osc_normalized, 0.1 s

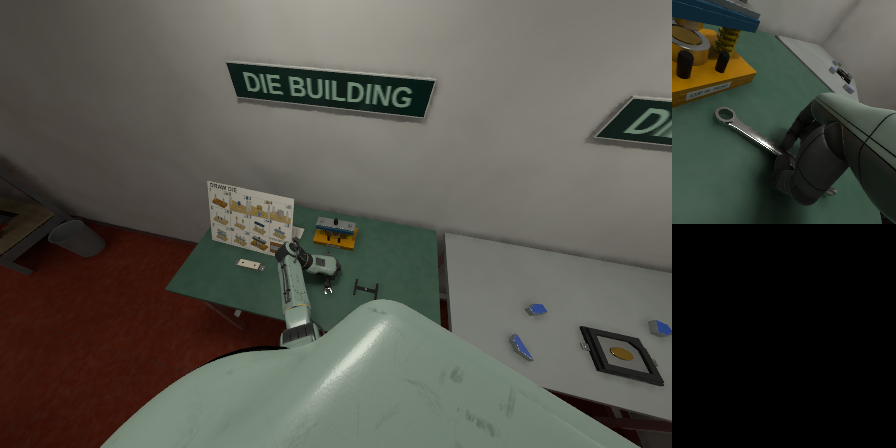R 350 -413 8, -9 -7 -99, -81 -58 11, 4, tips 23 39 129, 24 70 131, 8 54 77, -13 51 69. Base. Head -56 52. Camera 73 -62 940, 35 -51 -79, -83 -56 0

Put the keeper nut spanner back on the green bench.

[0.004, 0.006, 0.001, -0.005, -0.002, -0.074, 1.00, 0.000, 0.000, 0.000, 0.000, 0.000, 0.000, 0.000, 0.000, 0.000, 0.000, 0.000, 0.000, 0.000, 0.000, 0.000, 0.000, 0.000]
